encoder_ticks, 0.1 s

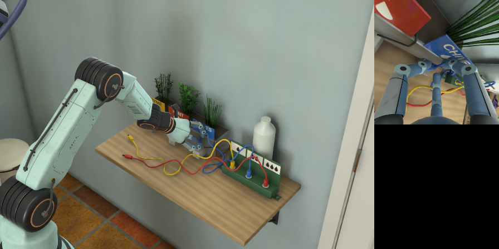R joints -27 43 98 -114 27 -163, 633 232 79, 74 -4 -67, 27 -89 36, 25, tips 0 -21 147, 18 10 147, -18 10 147. Torso joints 292. Base. Camera -115 -1028 1290, 38 69 -62, 87 -49 0
1738,2535,3166,755,2351,189,25,0,-21,147,18,10,147,-18,10,147,292,0,0,2048

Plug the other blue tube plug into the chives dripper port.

1736,2535,3172,723,2368,221,33,0,-21,147,29,13,149,-18,10,147,292,0,0,2048
